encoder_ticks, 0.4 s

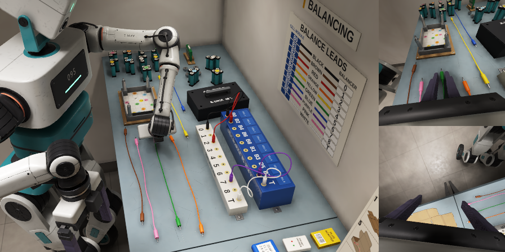R joints 124 83 -109 116 -83 97 -147, 380 -400 193, 9 0 -100, 0 100 0, 128. L joints 94 11 -125 96 107 -98 19, 314 199 18, -35 62 -71, 87 49 0, 22. Torso joints 355. Base. Camera 730 -879 982, -19 75 -63, 97 25 0
3460,2990,810,3370,1109,3156,381,128,3114,2176,631,3144,3260,929,2266,22,355,0,0,2048

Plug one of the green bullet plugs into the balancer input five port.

3459,2990,811,3370,1108,3156,381,128,3121,2178,636,3150,3265,923,2268,0,355,0,0,2048
